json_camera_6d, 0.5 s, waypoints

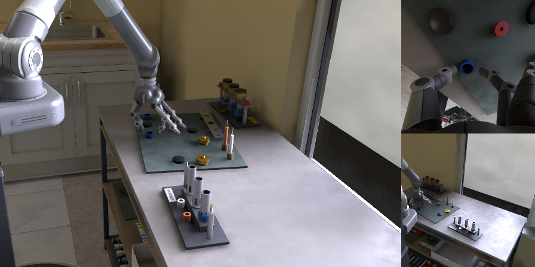R -197 -24 1724, -1 91 41, 95 14 -28, 49, tips 0 -37 176, 30 124 157, 0 35 178, -30 124 157. Base. Camera 759, 6 -91 -42
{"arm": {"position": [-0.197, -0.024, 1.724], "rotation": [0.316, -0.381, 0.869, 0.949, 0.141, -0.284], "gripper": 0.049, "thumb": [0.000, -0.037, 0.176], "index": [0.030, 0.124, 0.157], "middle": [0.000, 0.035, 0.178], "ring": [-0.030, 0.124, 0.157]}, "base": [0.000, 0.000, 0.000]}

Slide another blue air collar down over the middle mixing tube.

{"arm": {"position": [-0.198, -0.010, 1.730], "rotation": [0.317, -0.382, 0.868, 0.948, 0.141, -0.284], "gripper": 0.032, "thumb": [0.000, -0.027, 0.176], "index": [0.030, 0.124, 0.157], "middle": [0.000, 0.026, 0.178], "ring": [-0.030, 0.124, 0.157]}, "base": [0.000, 0.000, 0.000]}
